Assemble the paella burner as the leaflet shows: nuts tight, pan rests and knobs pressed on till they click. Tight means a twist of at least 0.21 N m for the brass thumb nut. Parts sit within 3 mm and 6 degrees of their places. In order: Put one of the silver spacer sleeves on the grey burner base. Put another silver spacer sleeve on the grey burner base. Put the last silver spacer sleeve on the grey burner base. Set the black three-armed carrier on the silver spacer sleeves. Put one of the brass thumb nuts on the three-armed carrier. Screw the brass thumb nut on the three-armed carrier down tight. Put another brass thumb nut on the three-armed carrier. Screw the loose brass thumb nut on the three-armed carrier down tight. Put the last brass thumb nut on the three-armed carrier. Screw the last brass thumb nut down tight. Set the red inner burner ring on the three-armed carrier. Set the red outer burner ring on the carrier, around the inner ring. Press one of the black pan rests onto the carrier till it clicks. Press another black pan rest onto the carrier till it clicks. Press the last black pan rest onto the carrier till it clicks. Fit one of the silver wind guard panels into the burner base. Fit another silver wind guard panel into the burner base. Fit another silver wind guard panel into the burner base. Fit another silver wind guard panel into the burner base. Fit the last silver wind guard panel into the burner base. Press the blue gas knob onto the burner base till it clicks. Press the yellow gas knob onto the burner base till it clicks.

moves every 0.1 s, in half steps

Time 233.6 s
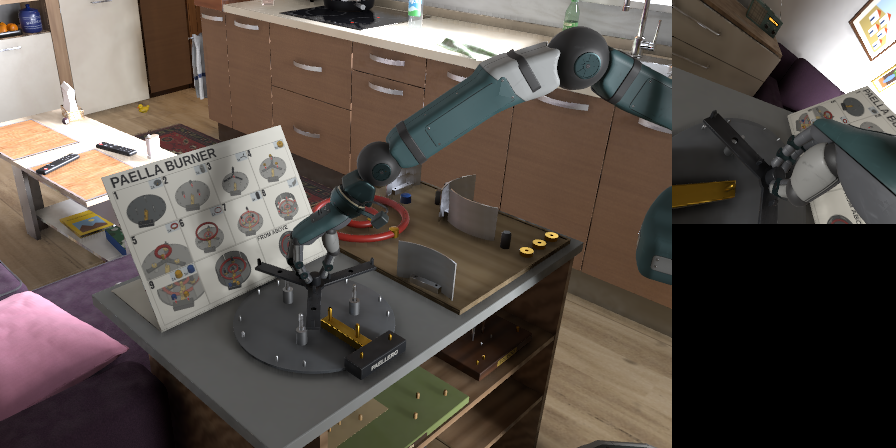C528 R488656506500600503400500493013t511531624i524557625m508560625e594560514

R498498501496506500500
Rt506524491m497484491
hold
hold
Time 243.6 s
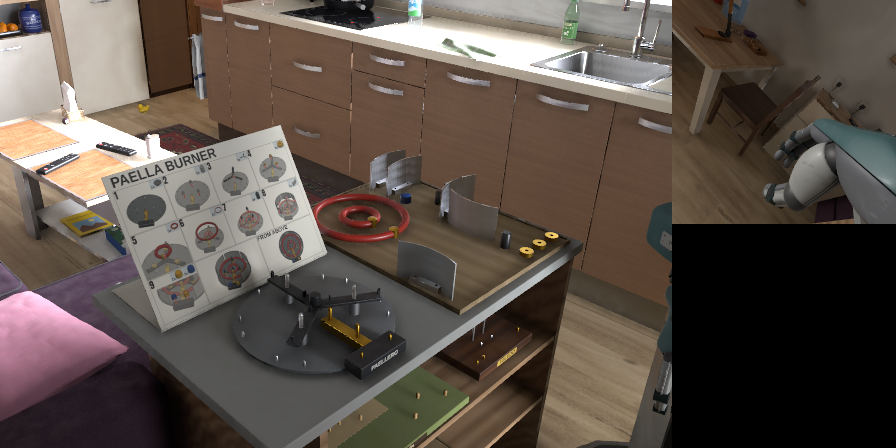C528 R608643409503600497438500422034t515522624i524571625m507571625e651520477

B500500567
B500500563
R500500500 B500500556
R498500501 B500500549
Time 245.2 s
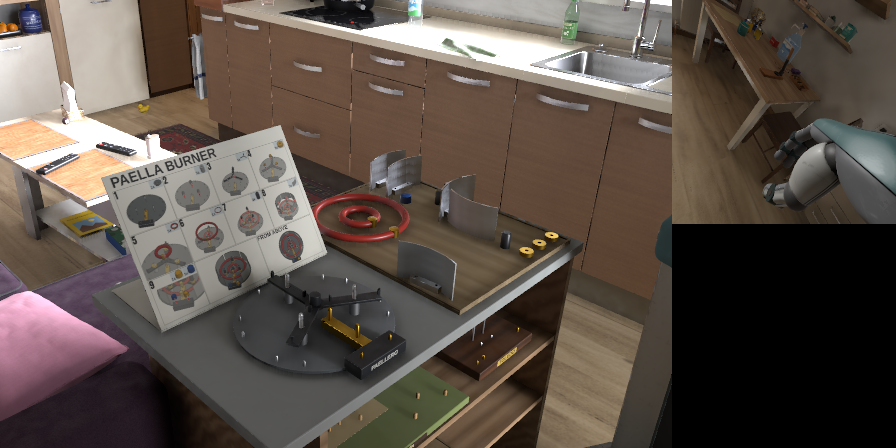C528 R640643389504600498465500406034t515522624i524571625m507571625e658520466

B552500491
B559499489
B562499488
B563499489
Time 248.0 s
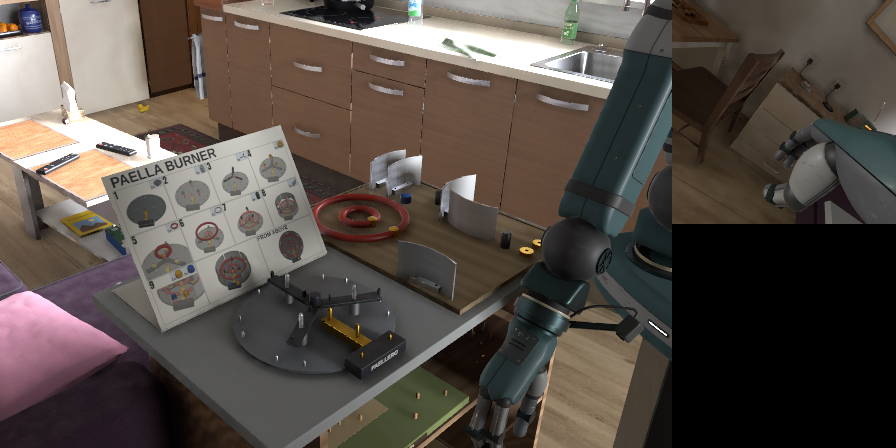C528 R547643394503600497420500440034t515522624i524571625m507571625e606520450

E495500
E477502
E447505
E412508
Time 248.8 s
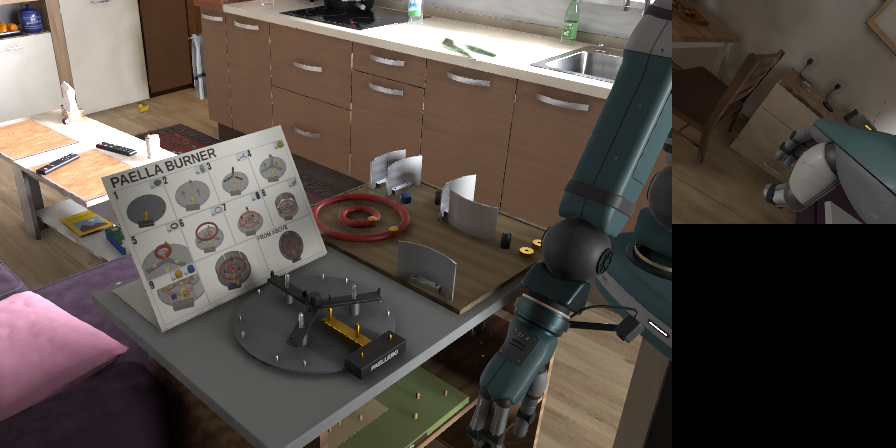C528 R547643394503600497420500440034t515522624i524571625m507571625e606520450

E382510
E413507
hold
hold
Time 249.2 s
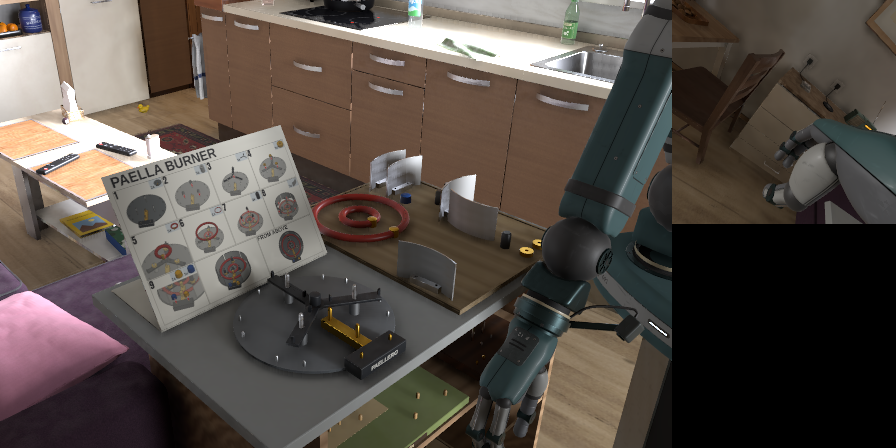C528 R547643394502600497420500440034t515522624i524571625m507571625e606520450

hold
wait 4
Ri500501500
Rt500495501i499507501m499494497
Rt499484502i496519502m498482484
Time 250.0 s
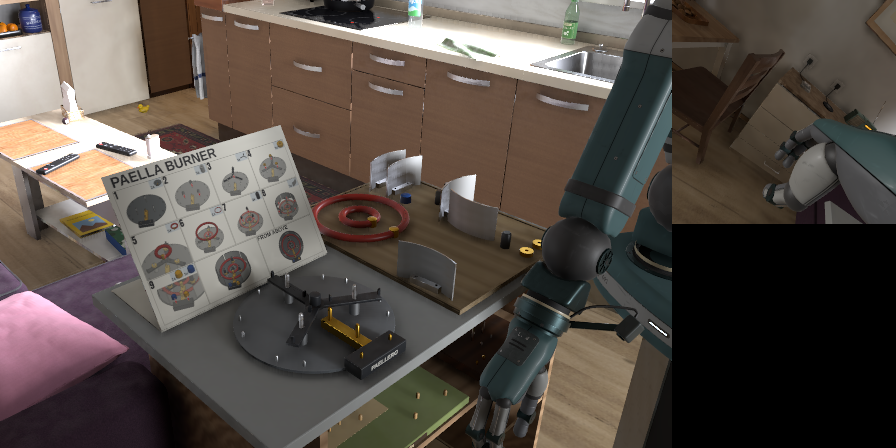C528 R547643394503600497420500440035t515521624i524573626m506570624e606520450

Rt500473501i496528500m499473464
Rt500472498i495526497m500482462
Rt500481497i494515496m501493470
Rm501498487
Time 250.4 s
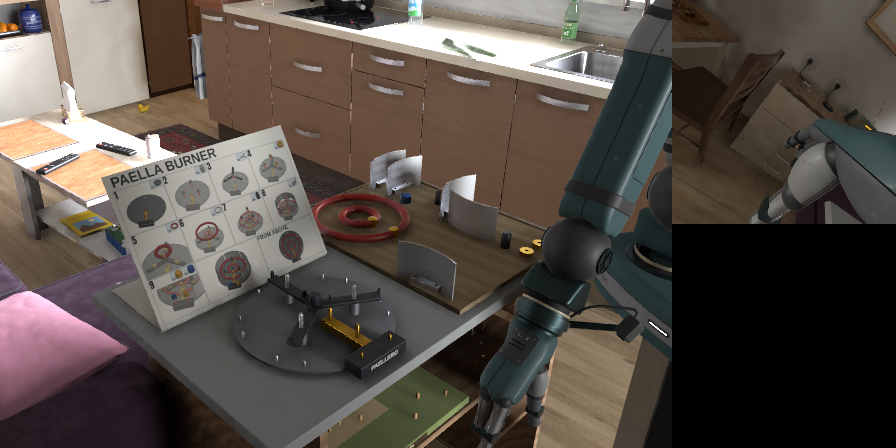C528 R547643394502600497420500440068t515491624i518604625m505544582e606520450

Rm501499493
Rm500500496
hold
R503500508m500500499
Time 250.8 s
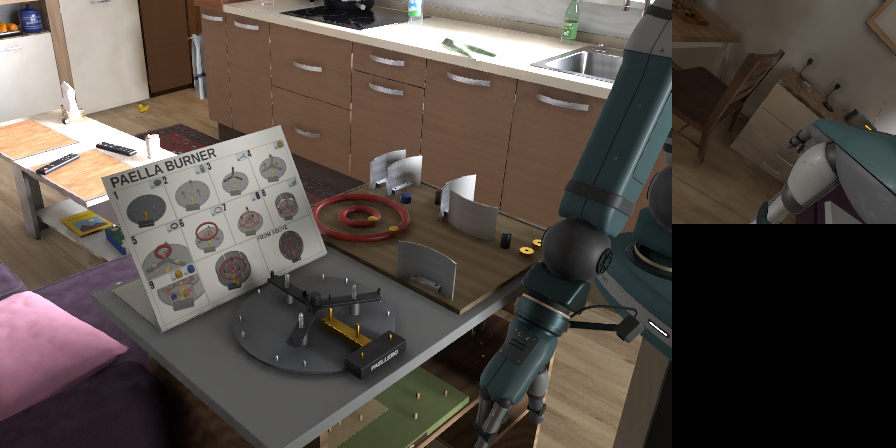C528 R547643394502600497420500440072t515488623i515606624m506544574e606520450

R513500530500504500500
R519500553500508500500t500501501i500498501
R513498573500514500500
R497500584500518500500i500496501
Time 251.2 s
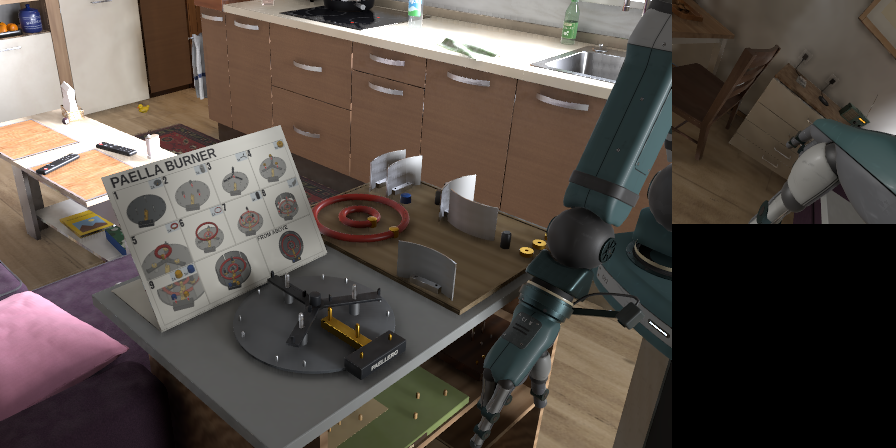C528 R550643404502600496417500444070t515489623i515604624m506544574e610518454

R471500592502524499500t500506502i500491503m500500499
R450500597503530501500t500504501i500497501m500499500
R440500601501532502500m500500501
R445500607501532502500i500501500m500500501
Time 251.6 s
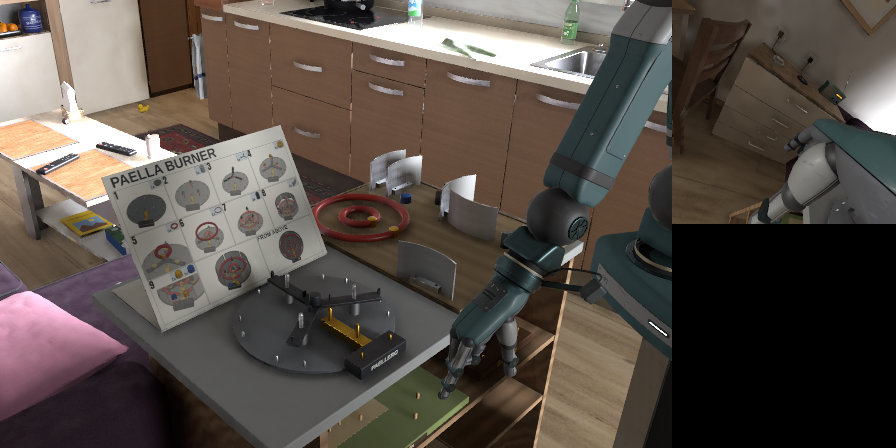C528 R544643420502600496409500459063t515493625i515599626m506543574e610517460

R455500612503532501500t500507502i500492502m500500499
R468500613503532501500t500503500i500498500m500500499
R483500586502524499500
R494500545
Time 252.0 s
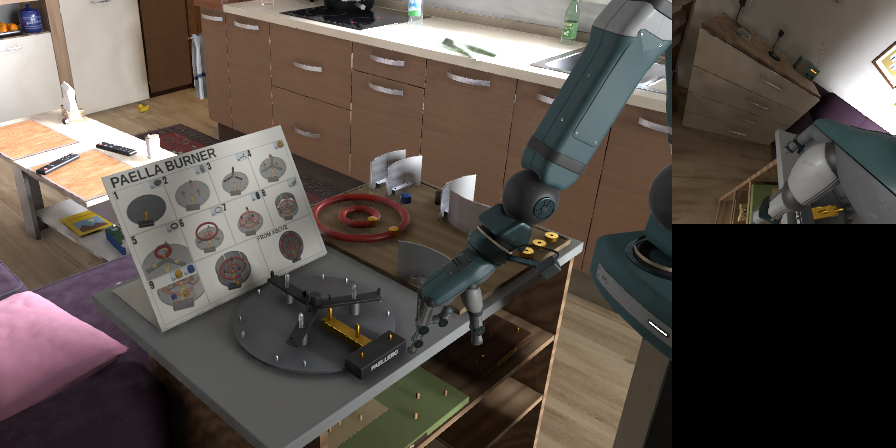C528 R536643442501600496402501482056t515497625i515594627m506543574e609517464

Rm500500501
R496500508i500504498
Ri500504498
Rt500505501i500502500m500500499
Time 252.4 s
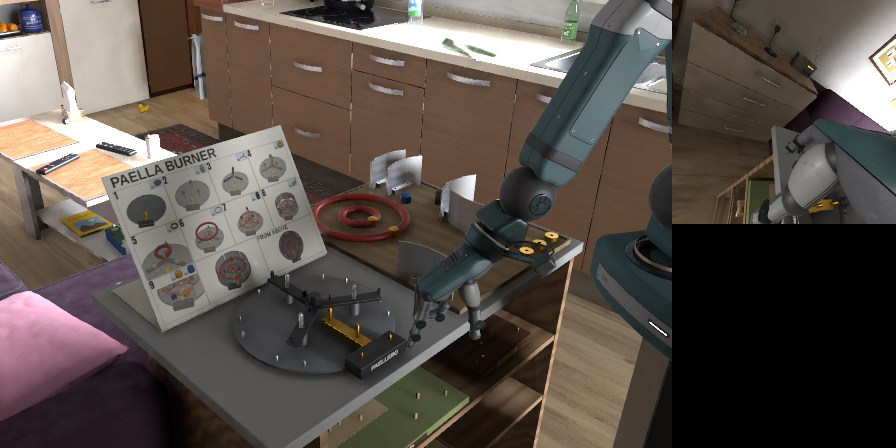C528 R536643444501600497402501483057t515496625i515593627m506543575e609517464

Rt500500499i500508498m500500499
Rt500499499i500504498
R498500504t500504500i500495499
R490500521500506500500t500513500i500490499m500500501
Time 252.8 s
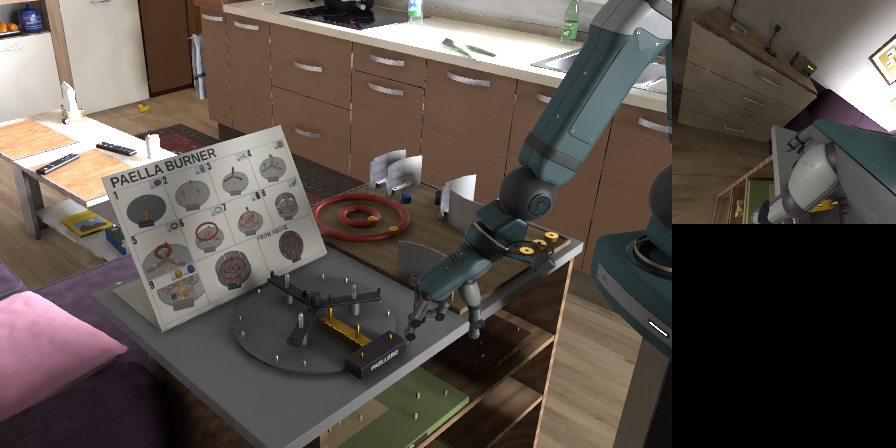C528 R535643444501600497401501483056t515498624i515596626m506543574e609517464

R480500542500514500500t500513500i500489499
R478498568500520500500t500511500i500489500
R481498590501526502500t500501500i500495500
R488498607501530502500t500508500i500490500m500500498
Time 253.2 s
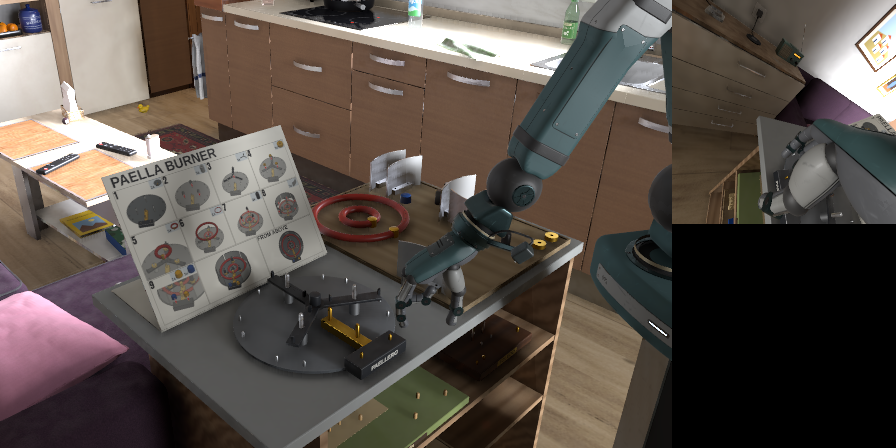C528 R531643456501600497400500496036t515511624i515582625m506543575e608517467

R494500615500532500500t500503500i500495500m500500499
R501500620502532499500i500495500
R510500621503532501500t500499500i500499500m500500501
R517500621503534501500t501509499i501490499m500500499
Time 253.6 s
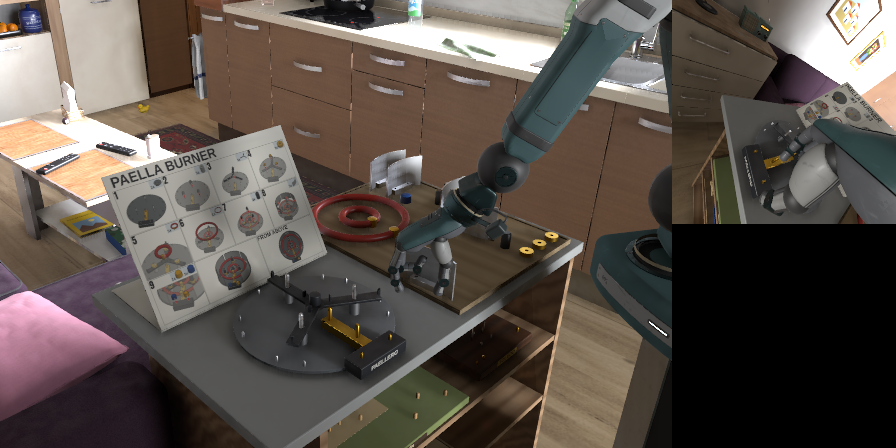C528 R531643479500600497402501519030t515515625i515576625m506543574e608517471

R524500621503534501500t500503500i499500500m500500501
R530500620503534501500t500509499i500493499m500500499
R538500617502534499500t499498500i499505500m500500501
R546500614502532499500
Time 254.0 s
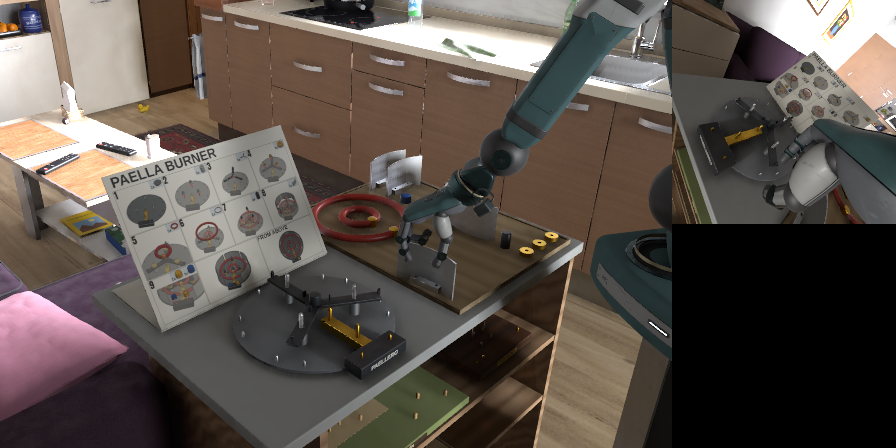C528 R536643499499600497408500539021t515521624i515571625m506543573e609517476

R552500612503532501500i500505501
R560500609503534501500
R566500605502534499500
R573498600502532499500
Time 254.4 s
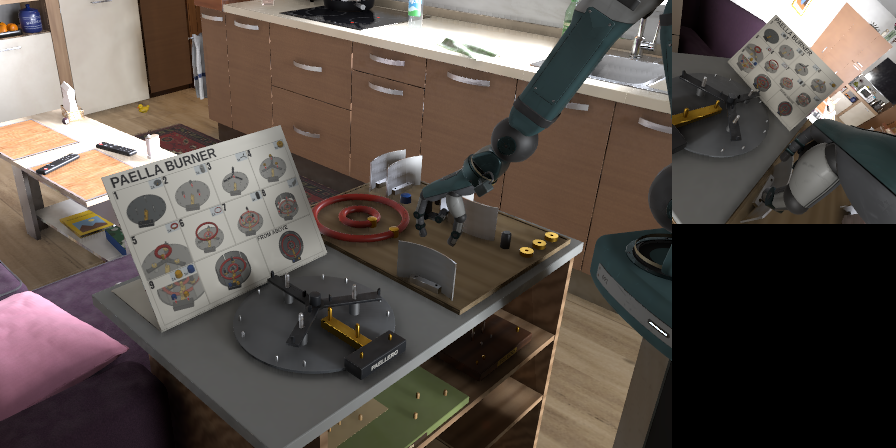C528 R546643520498600498420500560027t515518624i515577626m506543574e612517480

R578498597503532498500
R584500593502532499500
R588500588502534499500
R594500581502534499500
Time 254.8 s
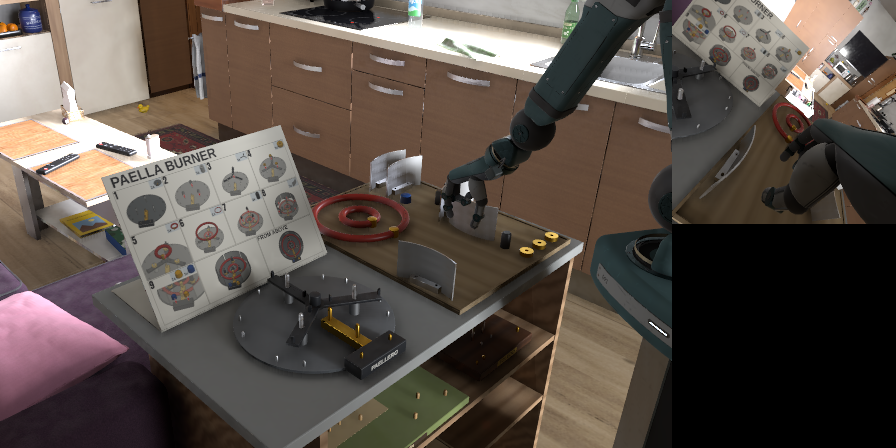C528 R563643540498600498438500579027t515518624i515576626m506543574e615517484

R599500575502532499500
R602500569502532499500
R606500564502532499500
R611500558501532497500
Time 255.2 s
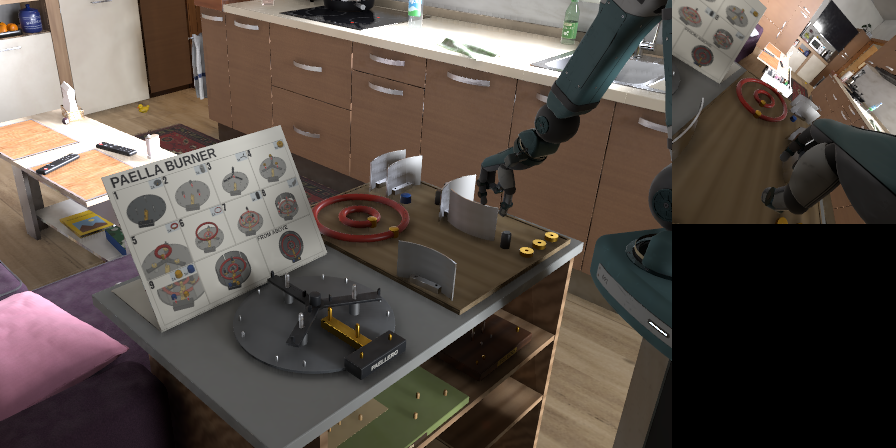C528 R582643554498600499459500591027t515518624i515576626m506543574e619517487

R614500551501532497500
R616500542502532499500
R618500539502532499500
R615500541501530497500
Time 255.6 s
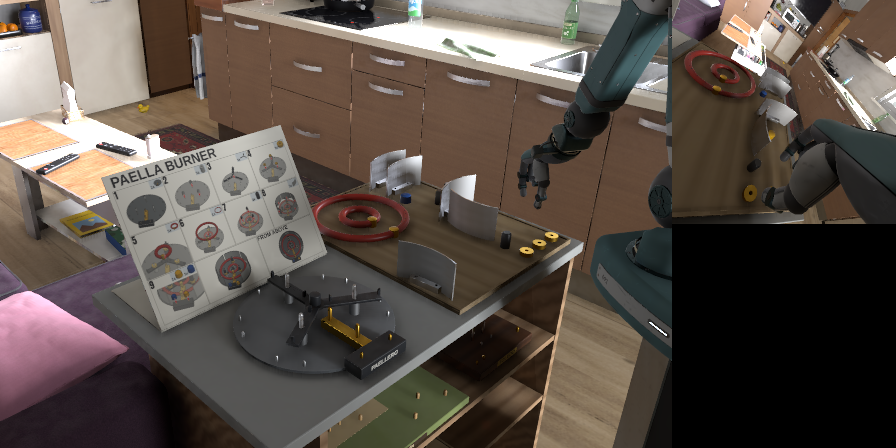C528 R604643563499600499481500598027t515518624i515576626m506543574e624517489

R606500549501528497500
R589504563501524497500
R572510574502518499500
R552526566502512499500
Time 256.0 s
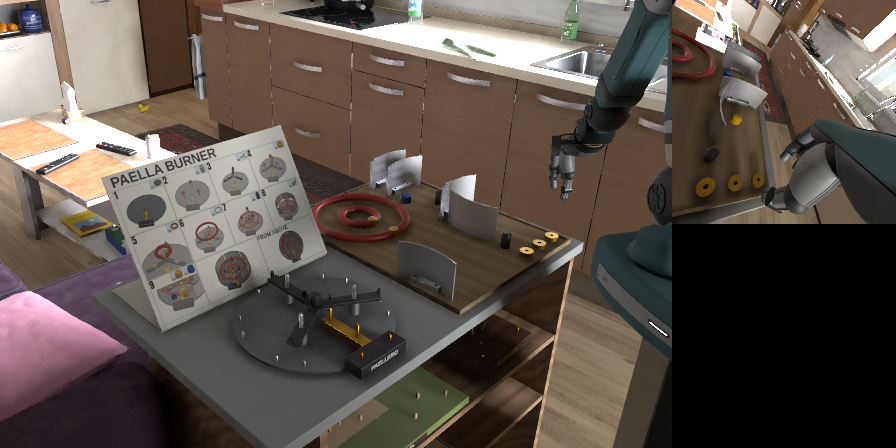C528 R621644575499600500498500600027t515518624i515576626m506543574e627519496

R537540547502508499500
R521548524
R512546507
R504528499
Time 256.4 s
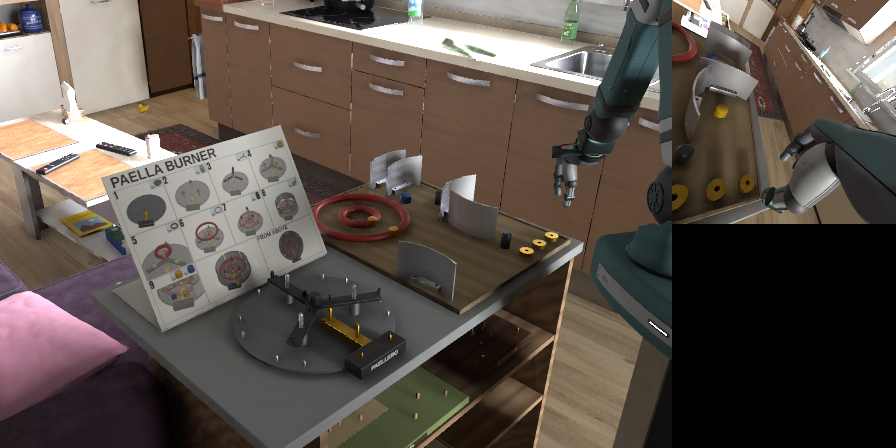C528 R625653582500600500502500600027t515518624i515576626m506543574e628524508

R502510499
hold
hold
hold
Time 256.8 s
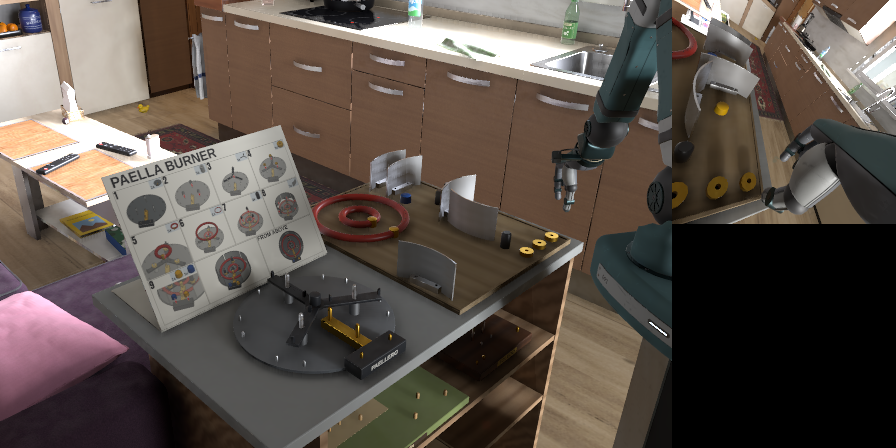C528 R626655582500600500501500600027t515518624i515576626m506543574e629525510

R496524508500498500500
R492550513499496498500
R492568513
R494572506
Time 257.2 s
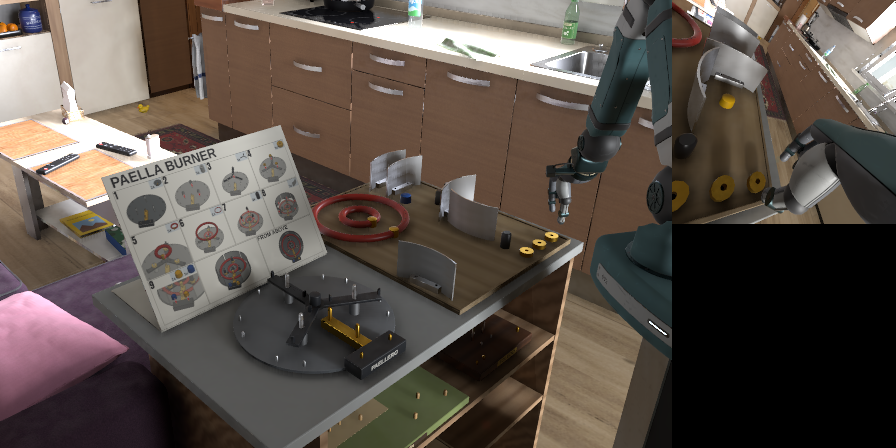C528 R624665584500600499500501600027t515518624i515576626m506543574e628530518

R497566499
R499558498
R500544500
R500532500
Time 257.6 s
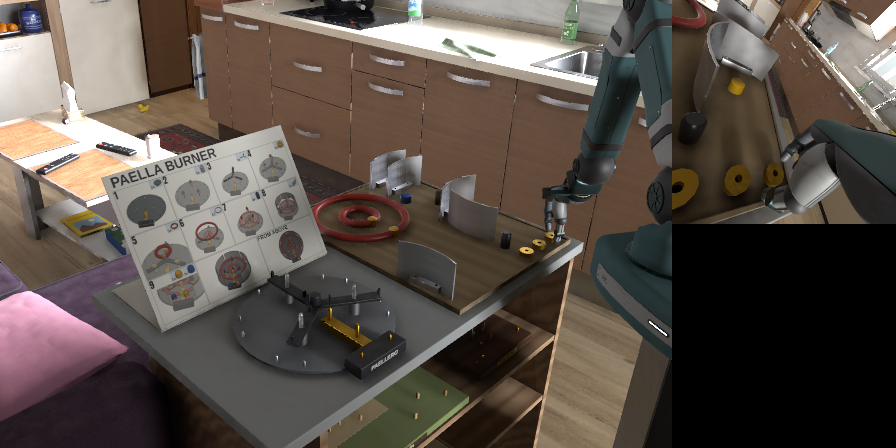C528 R624676584500600500500500600027t515518624i515576626m506543574e628539528

R502518499
hold
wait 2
Rt500504501i500494500
hold
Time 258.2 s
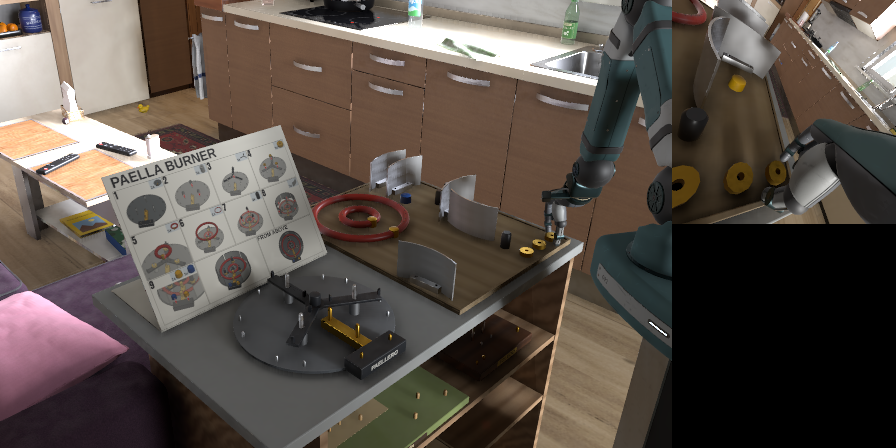C528 R624677584500600499500501600026t515518624i515575626m506543574e628540529

Rt500505500i500494500
Rt500506500i500494500
R498504501i500494500
Rt500506500i500498500
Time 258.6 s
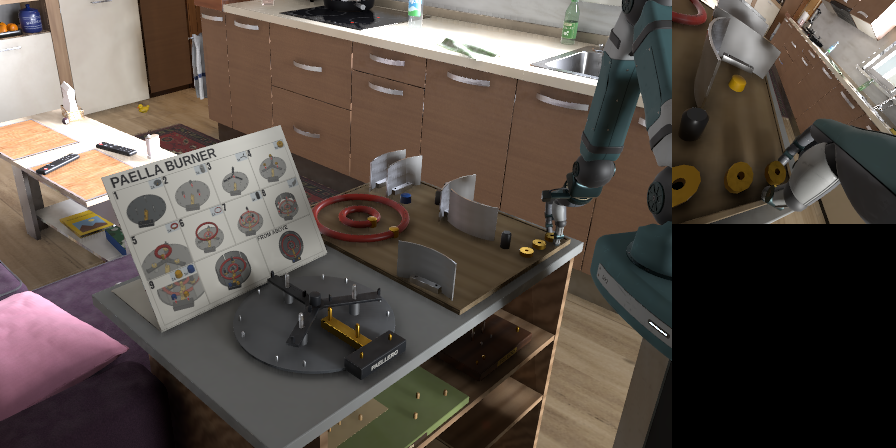C528 R624677583500600499500501600021t515520625i515568626m506543574e628540529

Rt500507499
Rt500508499
Rt500508499
Rt500501499i500497499
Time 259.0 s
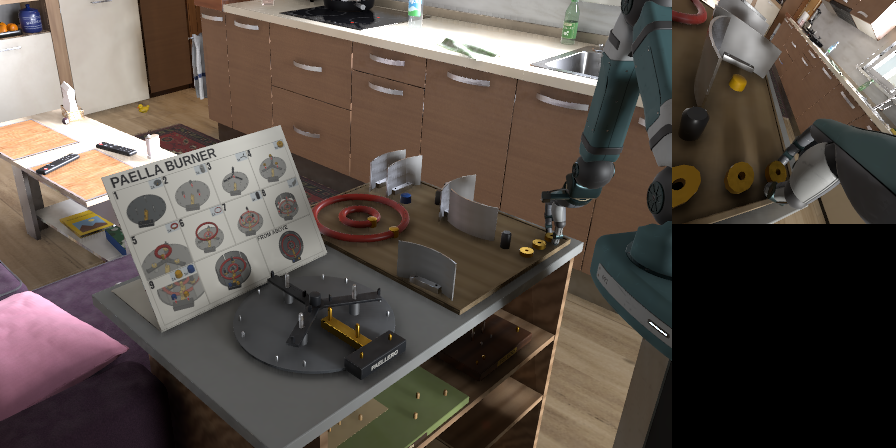C528 R624678584500600499500501600016t515525624i516568626m506543574e628541530

Rt501504499i501492498m500500499
Rt501508498i501489497m500500497
Rt501510498
Rm500500497
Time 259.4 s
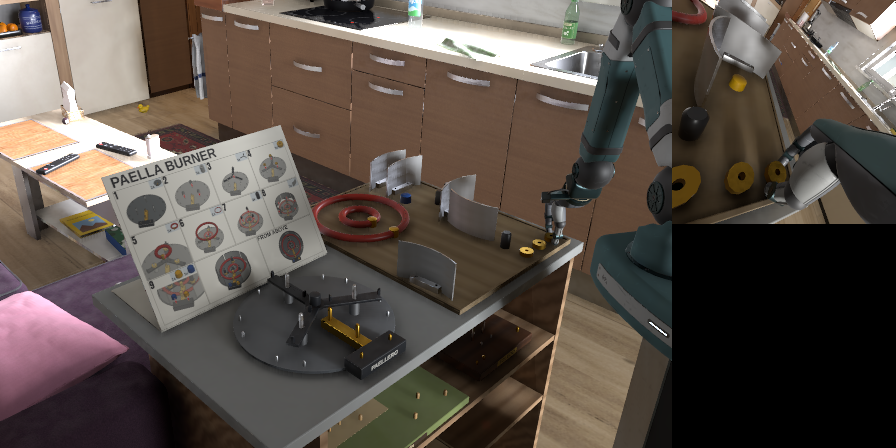C528 R624678584500600500500500600014t515525624i516565625m506543572e628541530

Rt501510498m500500497
Ri501491498m500500497
Rt501511498m500500497
R500486500i501490498m500500497
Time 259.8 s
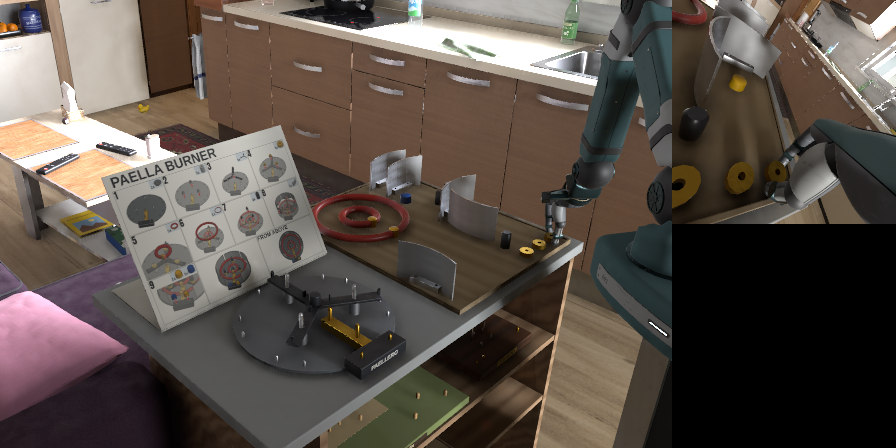C528 R624678584500600500500500600014t515526624i515565625m506544568e628541530

R500462500m500500497
R500434500i502489497m500500497
R500414500m500500497
R497400499t501511497m500501498
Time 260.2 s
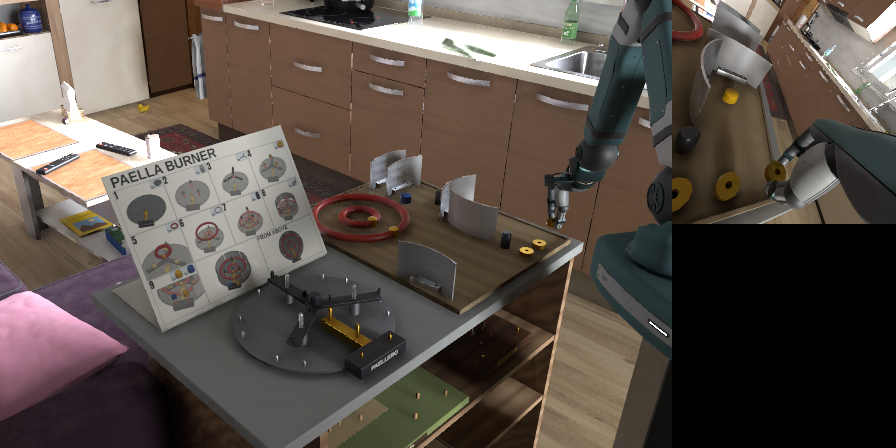C528 R624666584500600500500500600014t515526624i516565625m507544564e628532520

R492396496500498500500t500512497i501488497
R472404487500494500500m500501499
R444424478498486501500
R417452467497478499500t501512497i502488496
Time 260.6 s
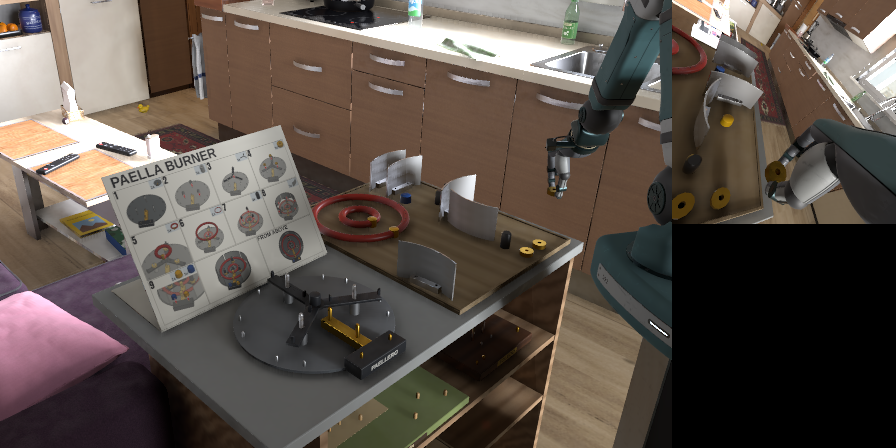C528 R619646581500600500495500600014t514526624i515565626m507545563e626521502

R403478460500474500500
R394494458500472500500
R390500456498470501500
R389502454498470501500
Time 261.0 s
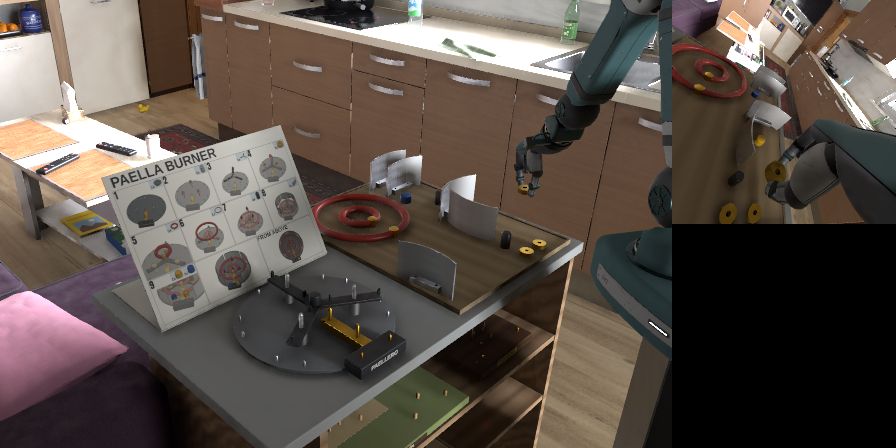C528 R599643573501600500475500597014t514526624i515565625m507545563e621519495

R389502454498470501500
R387500454499470503500
R387500454499470503500
R387502454501470502500
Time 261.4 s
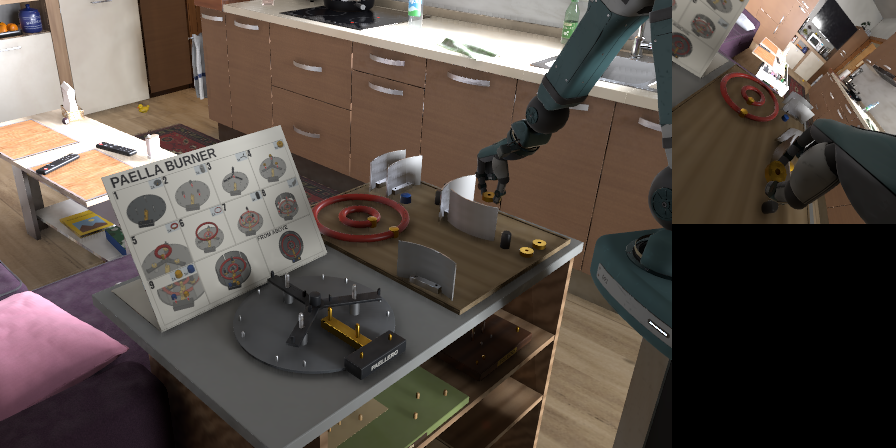C528 R577643564501600500455500589014t514526624i515565625m507545563e616519493

R387502454501470502500
R388502452498472501500
R387500451498472501500
R387500451498472501500
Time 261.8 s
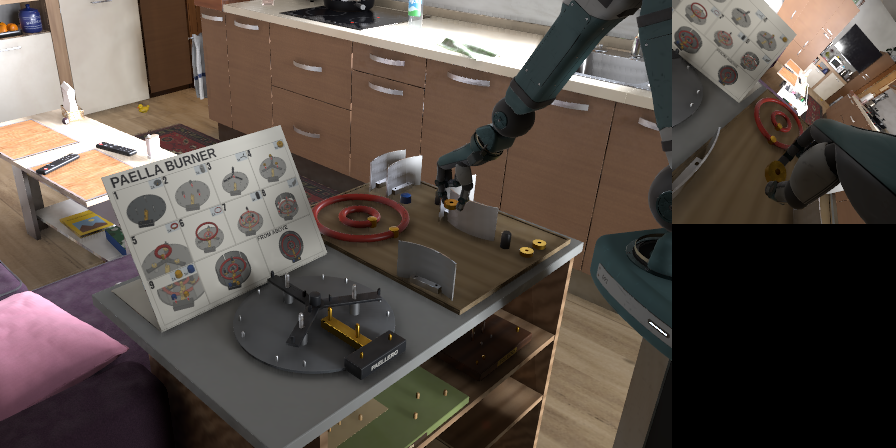C528 R556643555501600500438501578014t514526624i515565625m507545563e609520493

R387502451499472503500
R387502451499474503500
R389502450499476503500
R390502451498476501500
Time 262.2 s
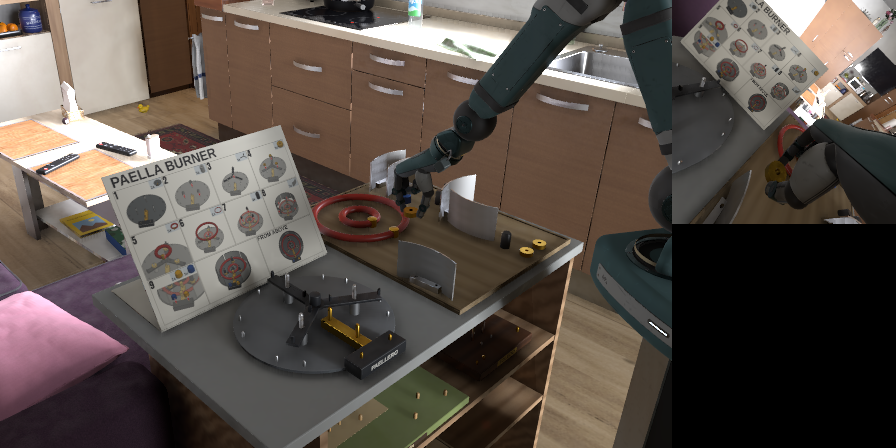C528 R537643547501600500426501567014t514526624i515565625m507545563e600523493

R389502450500476500500
R389500450499478503500
R391500450499480503500
R391502450499480503500
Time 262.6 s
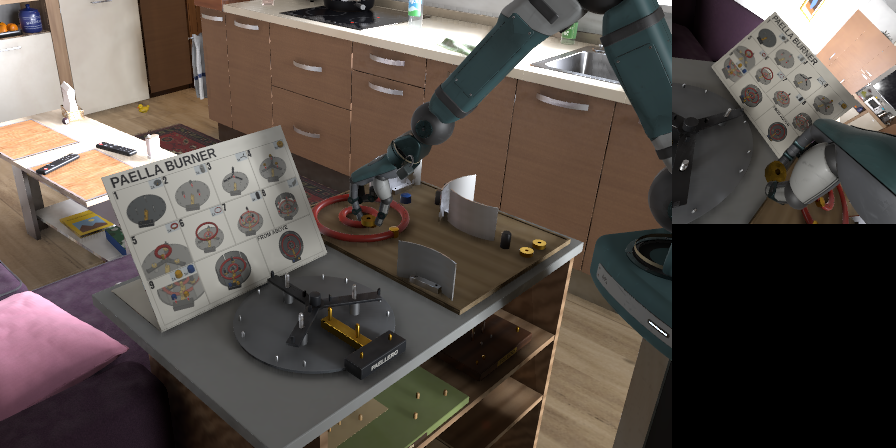C528 R512643537501600500415501553014t514526624i515565625m507545563e590527492

R391502450500482500500
R391502453498482501500
R393502452499484503500
R399510455499486503500
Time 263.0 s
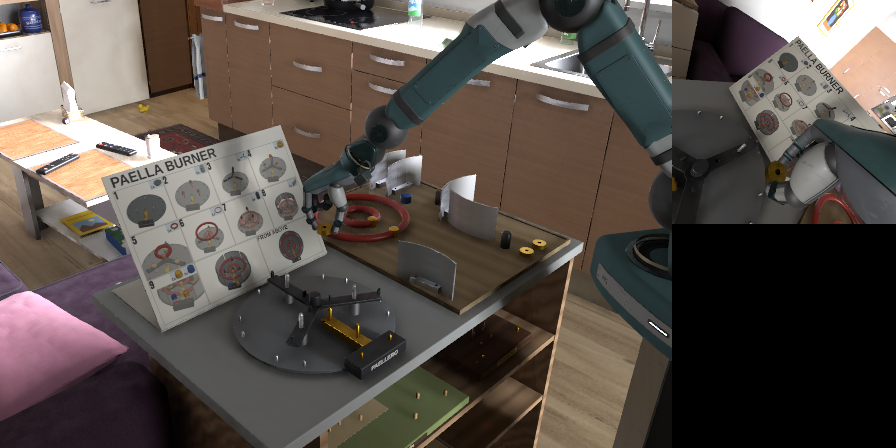C528 R490643528501600500409501541014t514526624i515565625m507545563e579534491

R412522458501488502500
R433540468501490502500
R460554481t502513497
R484558491
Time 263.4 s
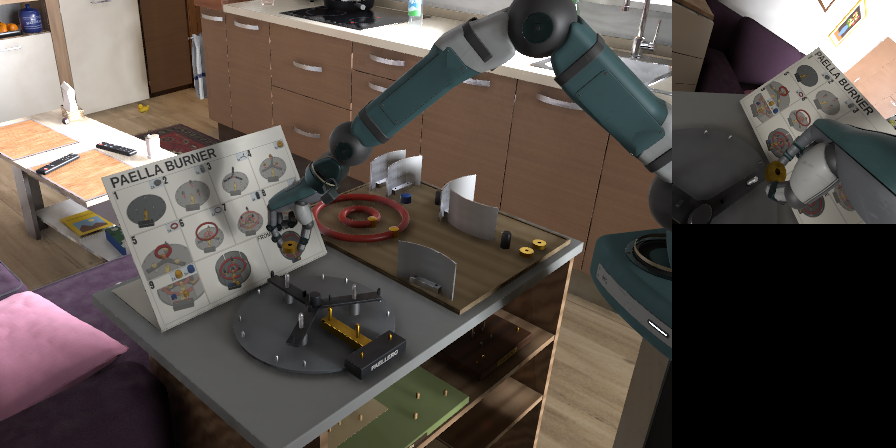C528 R476650521501600500406501535014t514526624i515565625m507545563e569542491

R495552496
R499536498
hold
R502502499500500500500
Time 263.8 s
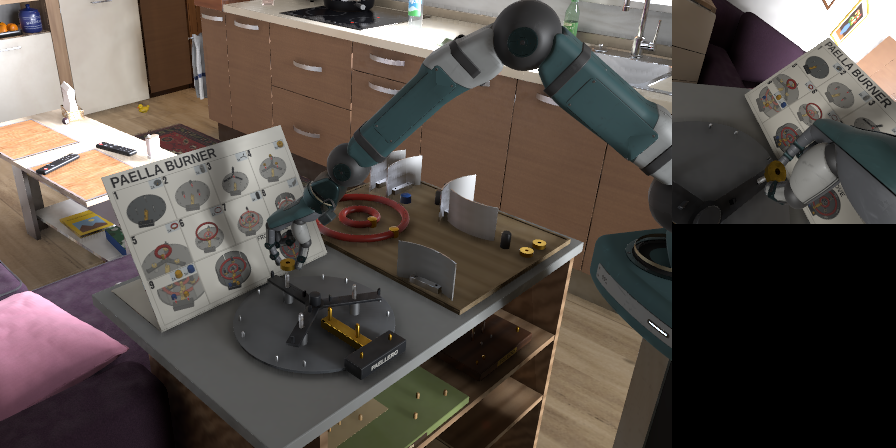C528 R476658521500600500406500535014t515526624i515565625m507545563e566546492

R500498500
R500500500
hold
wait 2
R501500502
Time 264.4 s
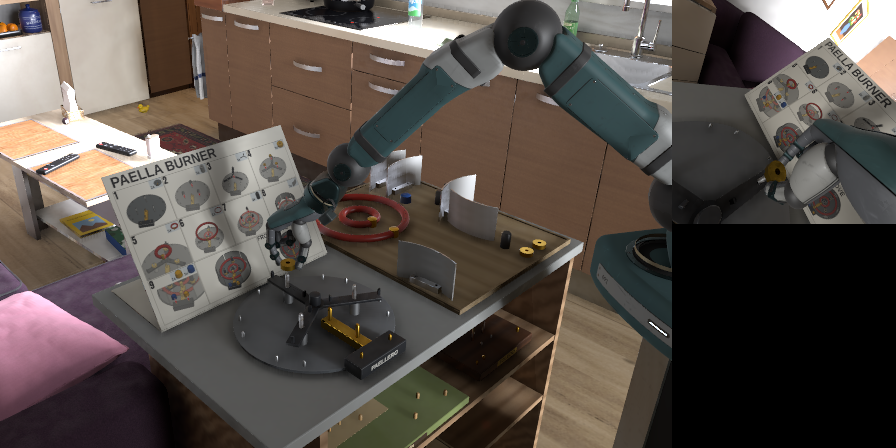C528 R476658521500600500406500535014t515526624i515565625m507545563e566546492

hold
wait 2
R498502501
R498506501
R497508502
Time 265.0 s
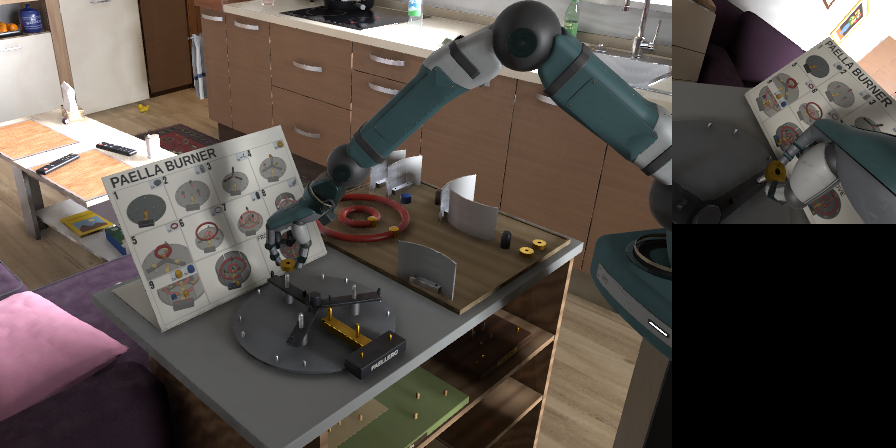C528 R476659521500600500406500535014t515526624i515565625m507545563e565547492

R497510502
R497510502
R498512501
R500510500
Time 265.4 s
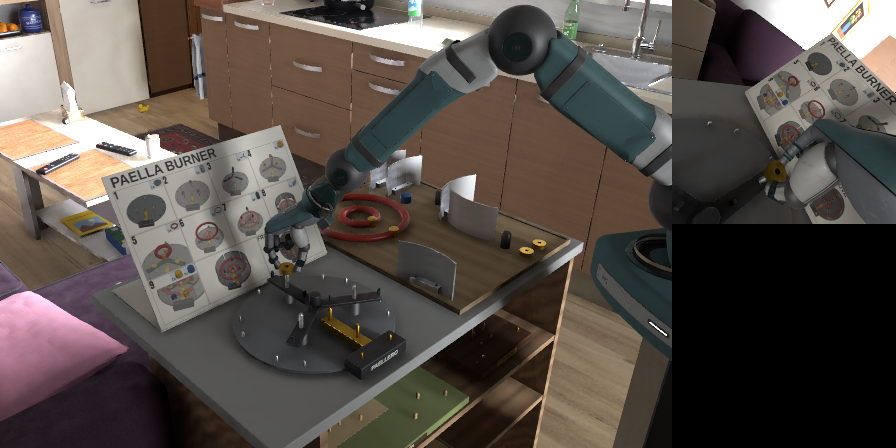C528 R475661522500600500406500535014t515526624i515565625m507545563e564549492

R500510500
R500510500
R500512500
R500512500
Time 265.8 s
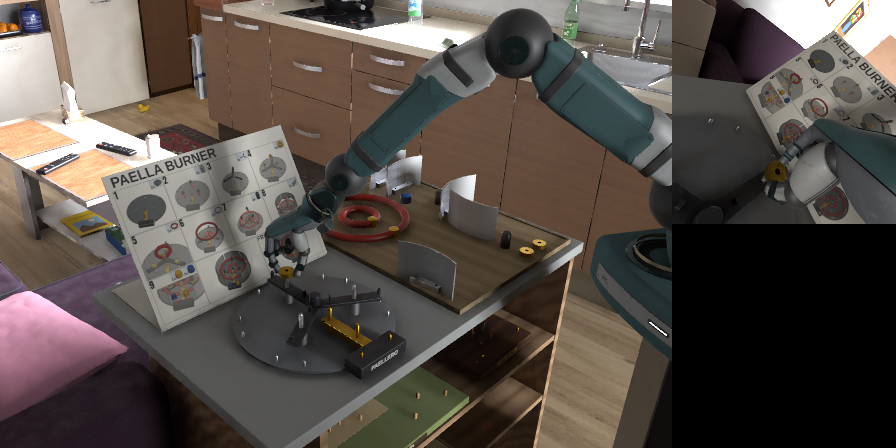C528 R475663522500600500406500535014t515526624i515565625m507545563e563550493

R502512499
R500510500
R500510500
R500510500
